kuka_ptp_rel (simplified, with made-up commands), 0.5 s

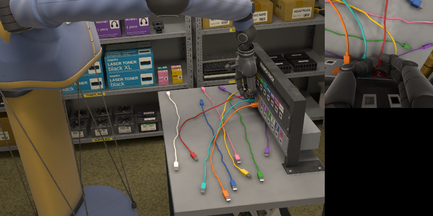R joints 99 16 -112 90 -61 8 49, 814 63 81, 4 15 -99, -45 88 12, 6, tips 0 -14 175, 15 13 176, -15 16 178. Torso joints 776. Base. Camera 881 -1336 802, -25 83 -49, 96 25 -7

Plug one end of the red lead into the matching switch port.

PTP_REL {A1 -0.10, A2 0.35, A3 0.69, A4 0.57, A5 -0.70, A6 -0.44, A7 -0.03}
GRIP(0.0)
